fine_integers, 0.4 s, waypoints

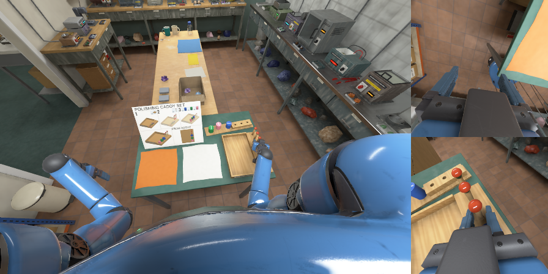R 498 -464 58, 70 -32 -64, -42 -91 0, 30. L 410 492 156, 0 0 -100, 0 -100 0, 94. Base. Head -12 57. Camera 99 -15 869, 53 -11 -84, -21 -98 0
49787,-46358,5784,26317,-5764,12340,2951,41002,49228,15570,-31415,0,11,9400,0,0,0,-2097,9960

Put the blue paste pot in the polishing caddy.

49968,-46151,14369,26369,-5760,12214,2951,40975,49256,15588,-31416,0,4,9400,-2,-10,-2,-2093,9960
